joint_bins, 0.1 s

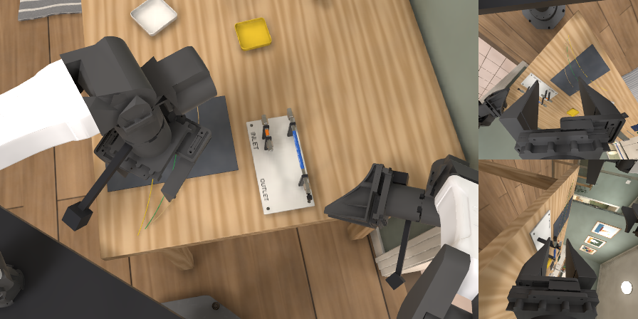R joints 4 63 66 71 21 -29, 447 -125 82, -17 92 -34, -21 31 93, 30. L joints 30 11 84 83 90 30, 303 137 253, 4 -1 -100, -1 100 -1, 75. Camera 201 -80 912, 29 17 -94, 49 -87 -1

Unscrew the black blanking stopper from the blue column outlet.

130 127 132 117 124 134 103 128 128 128 128 128 128 255
